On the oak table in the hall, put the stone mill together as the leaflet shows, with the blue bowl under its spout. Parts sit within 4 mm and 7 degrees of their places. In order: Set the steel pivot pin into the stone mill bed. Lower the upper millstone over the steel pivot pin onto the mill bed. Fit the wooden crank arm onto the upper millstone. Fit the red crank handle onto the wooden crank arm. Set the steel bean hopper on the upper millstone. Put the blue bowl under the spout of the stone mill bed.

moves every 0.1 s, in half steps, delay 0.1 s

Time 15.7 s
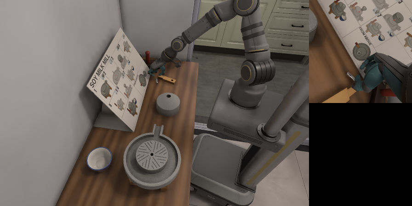C549 R502680456499600506400500491012t514522590i514557592m505536562e588583448

hold
R499516497500498500500
R498534495500496500500
R498546495
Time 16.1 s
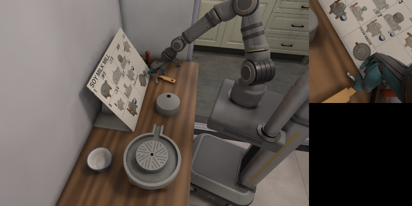C549 R501681455499600506400500490013t514522590i514557592m505536563e587584448

R499548497
R501542498
R502534501
R500522500
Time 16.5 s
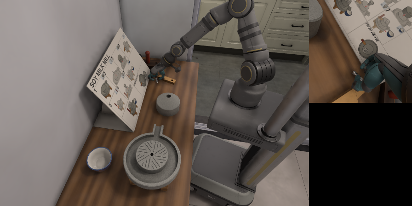C549 R501688455499600505401500489013t514522590i514557592m505536563e584587451

hold
hold
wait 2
R500502500
R500506500
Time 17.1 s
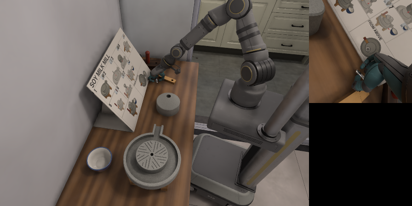C549 R501690455499600506401500489013t514522590i514557592m505536563e583588452

R500508500
R500510500
R500510500
hold
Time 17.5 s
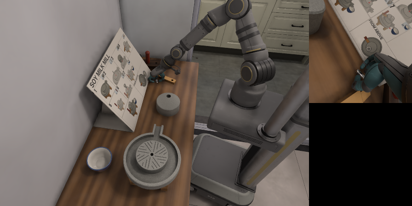C549 R501691455499600506401500489013t514522590i514557592m505536563e583589452

R500500500
R502498501t500500501
hold
hold
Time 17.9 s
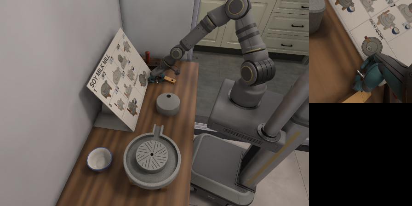C549 R501691455499600505401500489013t514522590i515557591m505536563e582589452

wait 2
Rt501501499i500499500
Rt501505499i500495500
Rt501505500
Ri500495500
Ri501495500
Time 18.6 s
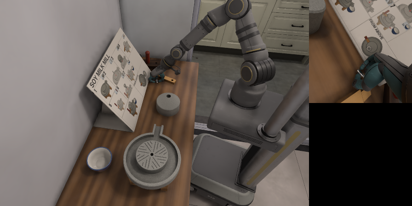C549 R501691455499600506401500489007t515525590i515553592m505536563e583589452

Rt500501500i501495500
Rt500502500i501495500
Rt500502500i501495500
Rt500503500i500495500
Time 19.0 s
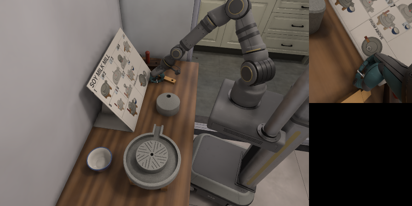C549 R501691455499600506401500489002t515527591i516547592m505536563e583589452

Rt500500499i500499499
R500502500t500503498i500498498m500500498
Rm500500497
R500502500t500505498i500496498
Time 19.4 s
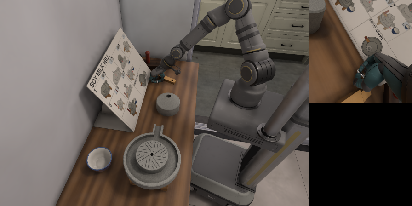C549 R501691455499600506401500489002t515528590i516547591m505537562e583589452

R499502502m500500497
R499504502i501496499m500500497
hold
hold
